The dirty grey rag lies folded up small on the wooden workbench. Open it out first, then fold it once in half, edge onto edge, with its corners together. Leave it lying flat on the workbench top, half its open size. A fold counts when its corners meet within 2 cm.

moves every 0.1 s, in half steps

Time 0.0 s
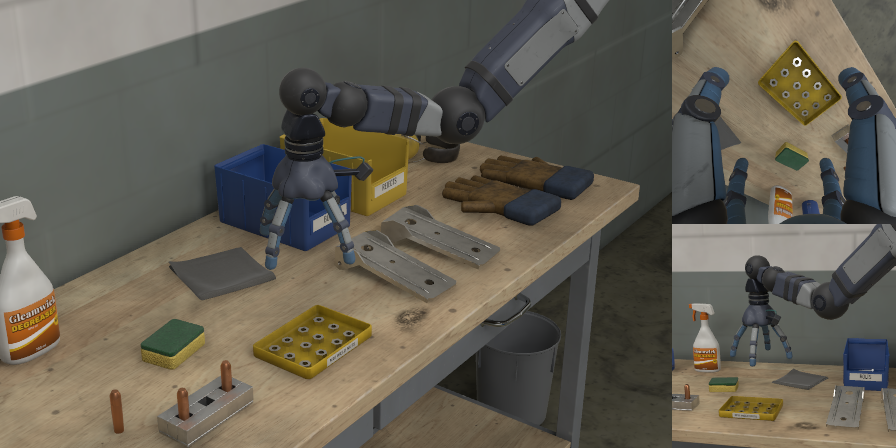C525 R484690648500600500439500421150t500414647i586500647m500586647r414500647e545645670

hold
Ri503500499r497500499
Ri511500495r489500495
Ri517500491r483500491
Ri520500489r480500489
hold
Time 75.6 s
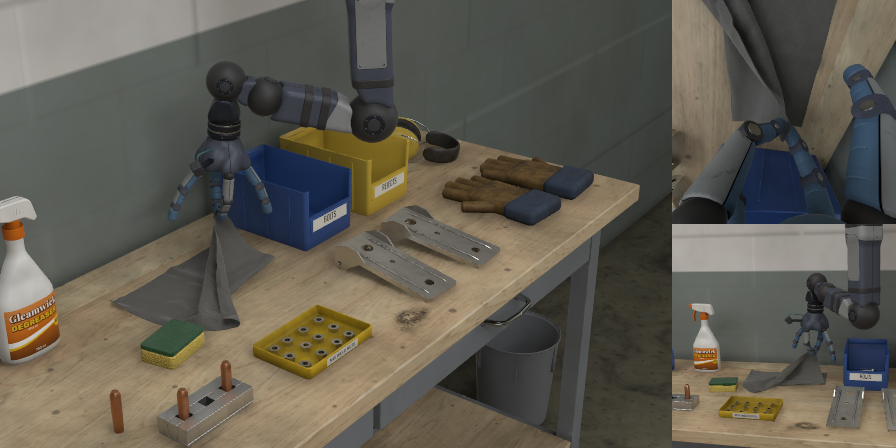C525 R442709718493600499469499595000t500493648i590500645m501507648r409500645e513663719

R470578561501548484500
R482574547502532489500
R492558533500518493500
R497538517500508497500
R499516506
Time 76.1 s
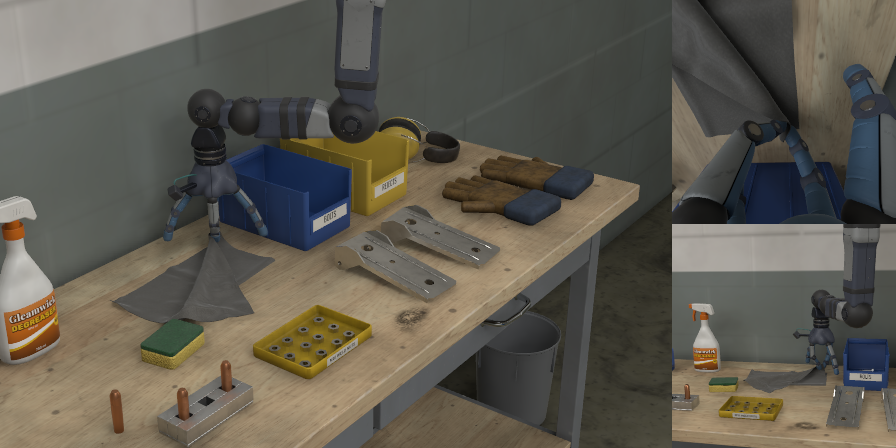C525 R438724727501600500491500600000t500493648i590500645m501507648r409500645e504664719

hold
R500500500500500500500
hold
R500500500
hold
R496508501
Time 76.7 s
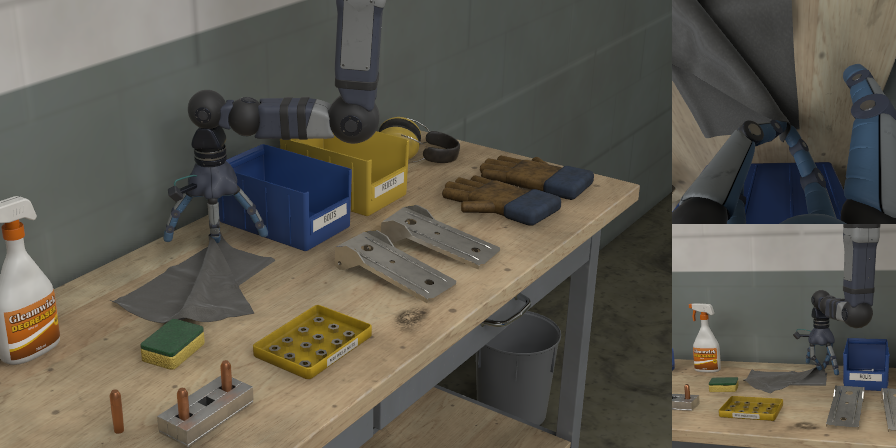C525 R439725727501600500491500600000t500493648i590500645m501507648r409500645e505664719

R488520504
R486520505
hold
hold
hold
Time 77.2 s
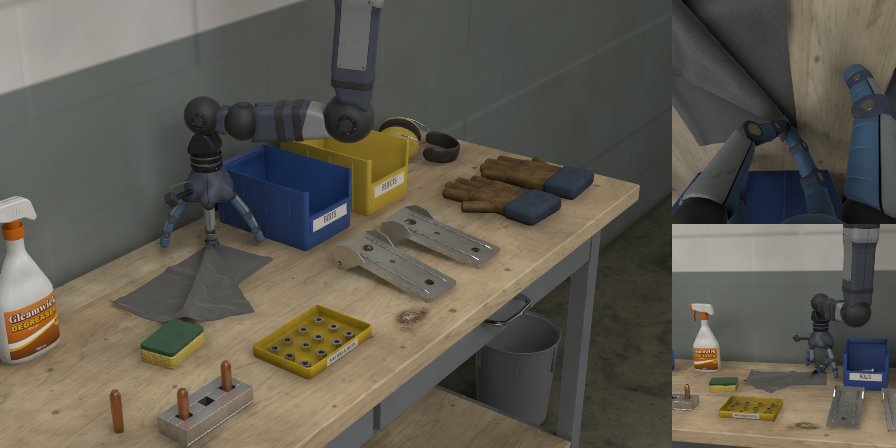C525 R436728728501600500491500600000t500493648i590500645m501507648r409500645e502663720

Rt500511493i503500499m499484490r497500498
Rt500502496i512500494m499495495r488500493
Rt500492498i518500489m499507498r480500488
Rt500489499i515500491m499511499r482500489
Rt500488501i513500491m498513501r487500491
Rt500494501i509500493m499508501r494500495
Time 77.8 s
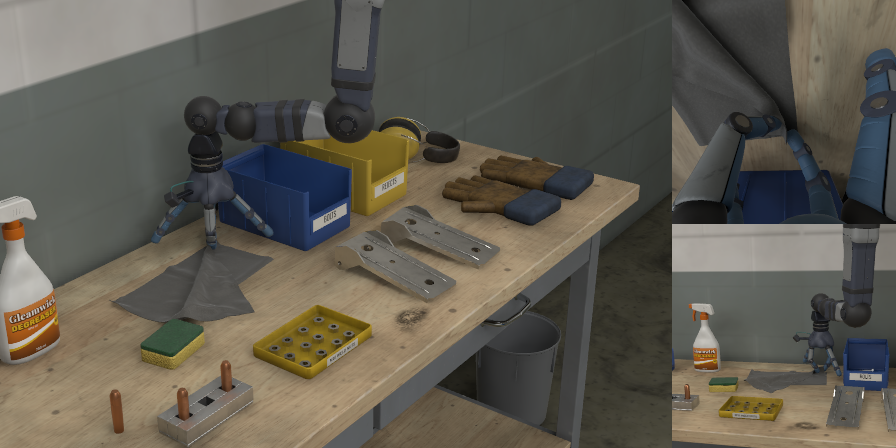C525 R437728728501600500491500600016t500483646i608500635m500515646r390500633e503663720

Ri506500495r495500496
Rt500501500
Ri502500498m500499500
hold
Rr498500498
hold
Rt500499500m500501500
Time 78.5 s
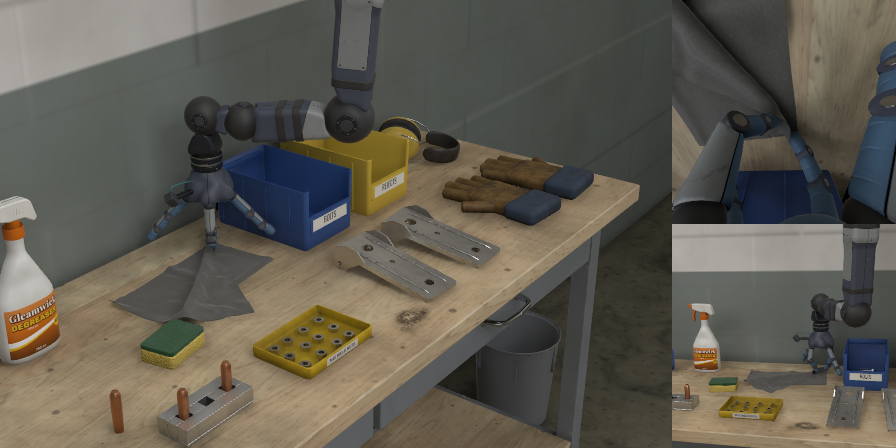C525 R437728728501600500491500600019t500482647i614500629m500518646r387500631e503663720

R499482498t500496500m500504500
R499452498t500494500m500506500r497500497
R505442477500488500500
R516450440500472500500
R524468409500458500500
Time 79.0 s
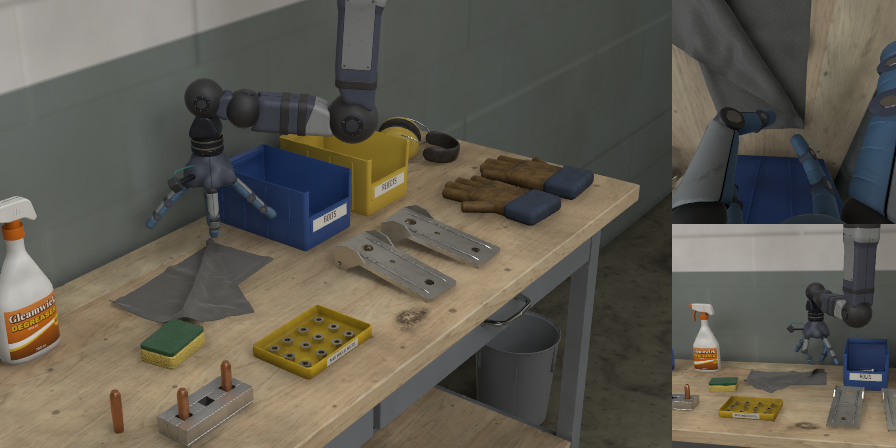C525 R438717722500600500481500598031t500476647i614500629m500523646r387500631e504664719

R525482398500450500500
R530492395499446498500
R534498392499444498500
R535504394497442500500
R538508394497440500500
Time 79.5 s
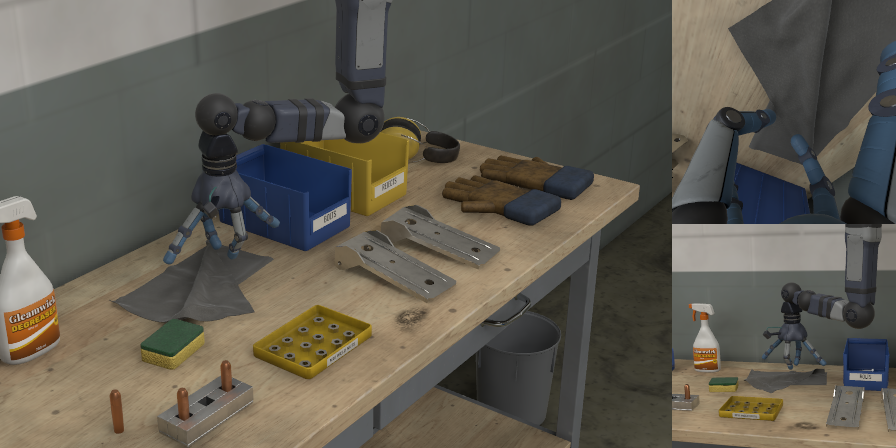C525 R447715691500600501432499573031t500476647i614500629m500524646r387500631e507664719

R539512396497438500500
R539516396497436500500
R536518410497444500500
R529518430499456498500
R517512458499474498500
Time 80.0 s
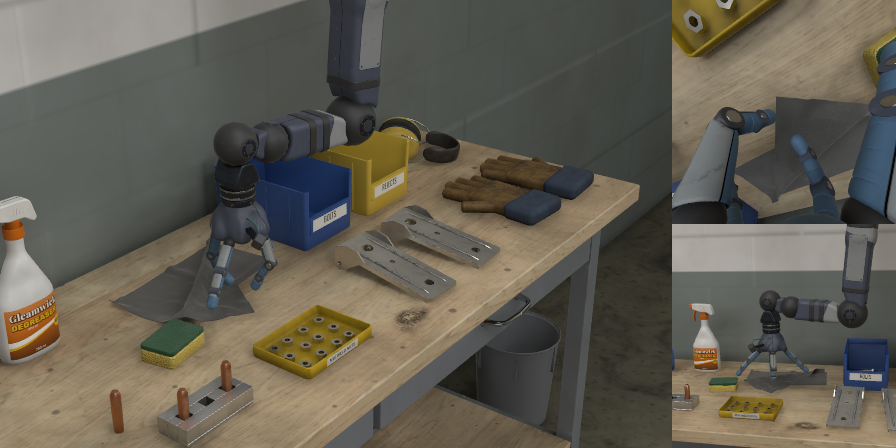C525 R456719670500600501406499535031t500476647i614500629m500524646r387500631e503663716

R506506484497490500500
R500502497497498500500
hold
hold
R502510499500498500500
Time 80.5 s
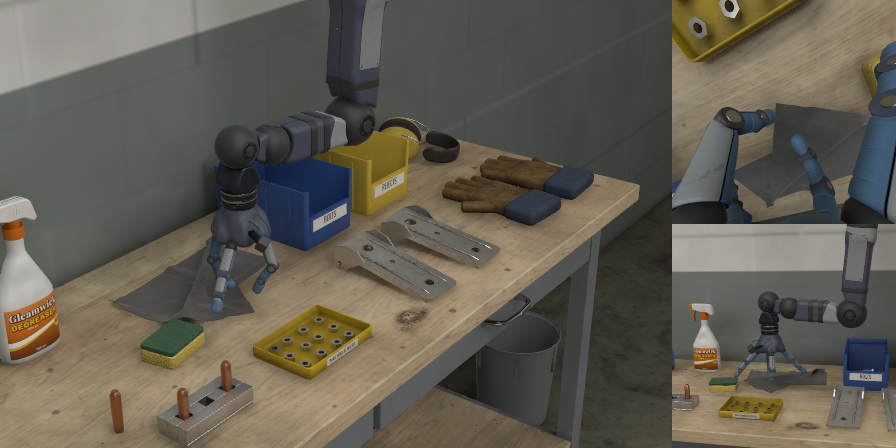C525 R456720667500600500405500531031t500476647i614500629m500524646r387500631e503663716

R503528498500494500500
R503538498500490500500
R503540498500490500500
R503532498500494500500
R502520499
